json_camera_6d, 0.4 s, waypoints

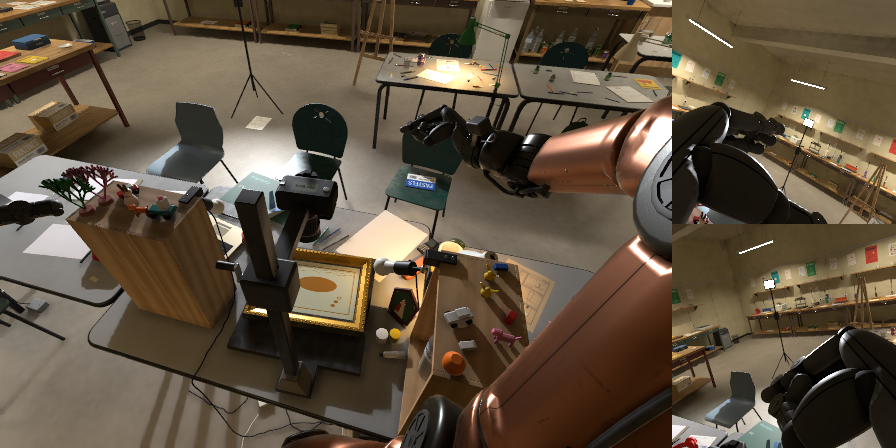R 123 -164 568, -88 6 47, 20 -86 47, 0, tips 18 37 67, 15 40 105, 5 37 62, -8 34 56. L -268 -44 263, 54 -52 66, 76 65 -11, 81, tips 13 10 103, 18 -89 104, 3 -89 105, -11 -90 102. Camera 1892, 0 -70 -71
{"right": {"position": [0.123, -0.164, 0.568], "rotation": [-0.427, -0.510, -0.747, 0.197, -0.858, 0.474], "gripper": 0.000, "thumb": [0.018, 0.037, 0.067], "index": [0.015, 0.040, 0.105], "middle": [0.005, 0.037, 0.062], "ring": [-0.008, 0.034, 0.056]}, "left": {"position": [-0.268, -0.044, 0.263], "rotation": [0.365, -0.556, -0.747, 0.756, 0.645, -0.111], "gripper": 0.081, "thumb": [0.013, 0.010, 0.103], "index": [0.018, -0.089, 0.104], "middle": [0.003, -0.089, 0.105], "ring": [-0.011, -0.090, 0.102]}}

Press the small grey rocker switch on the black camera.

{"right": {"position": [0.033, -0.169, 0.636], "rotation": [-0.592, -0.177, -0.786, -0.173, -0.925, 0.339], "gripper": 0.000, "thumb": [0.018, 0.037, 0.067], "index": [0.015, 0.040, 0.105], "middle": [0.005, 0.037, 0.063], "ring": [-0.008, 0.033, 0.056]}, "left": {"position": [-0.268, -0.044, 0.263], "rotation": [0.365, -0.555, -0.747, 0.756, 0.646, -0.110], "gripper": 0.081, "thumb": [0.013, 0.010, 0.103], "index": [0.018, -0.089, 0.104], "middle": [0.003, -0.089, 0.105], "ring": [-0.011, -0.090, 0.102]}}
